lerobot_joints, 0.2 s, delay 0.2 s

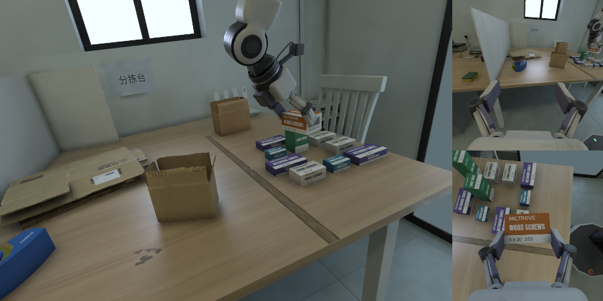R joints 126 26 100 -63 -59 -23, 459 -508 208, -35 -48 -80, -81 58 0, 79. L joints 112 43 88 78 -74 20, 609 354 256, 57 -82 -7, -82 -57 0, 96. Torso joints 714. Camera 385 55 369, 40 -83 -38, -91 -38 -13
{"right_j1.pos": 126.2, "right_j2.pos": 26.0, "right_j3.pos": 99.7, "right_j4.pos": -63.3, "right_j5.pos": -58.7, "right_j6.pos": -22.8, "right_grip.pos": 82, "left_j1.pos": 112.2, "left_j2.pos": 43.0, "left_j3.pos": 88.3, "left_j4.pos": 78.1, "left_j5.pos": -74.1, "left_j6.pos": 20.5, "left_grip.pos": 100, "t1.pos": 714.4}

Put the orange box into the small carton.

{"right_j1.pos": 122.1, "right_j2.pos": 13.0, "right_j3.pos": 92.9, "right_j4.pos": -58.8, "right_j5.pos": -52.0, "right_j6.pos": -35.9, "right_grip.pos": 80, "left_j1.pos": 112.2, "left_j2.pos": 43.0, "left_j3.pos": 88.3, "left_j4.pos": 78.0, "left_j5.pos": -74.2, "left_j6.pos": 20.4, "left_grip.pos": 100, "t1.pos": 714.5}
